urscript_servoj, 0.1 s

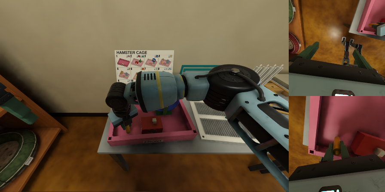R joints 122 -2 -102 88 92 -78 54, 438 87 841, 1 0 -100, 57 -82 0, 21. L joints 143 73 -77 129 120 -113 62, 331 329 1081, -2 1 -100, -1 -100 -1, 110. Torso joints 373. Base. Head 0 45. Camera 208 0 1277, 71 0 -71, 0 -100 0
servoj([2.1276, -0.0279, -1.7826, 1.5381, 1.6140, -1.3569, 0.9498]) # right
rq_move(207) # right
servoj([2.4989, 1.2753, -1.3471, 2.2501, 2.0933, -1.9744, 1.0883]) # left
rq_move(0) # left
set_torso([0.373])
set_base([0.000, 0.000, 0.0000])
set_head([0.0006, 0.7868])

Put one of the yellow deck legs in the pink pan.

servoj([2.1177, -0.0289, -1.7892, 1.5363, 1.6032, -1.3496, 0.9509]) # right
rq_move(254) # right
set_base([0.000, 0.000, 0.0001])
set_head([-0.0014, 0.7872])
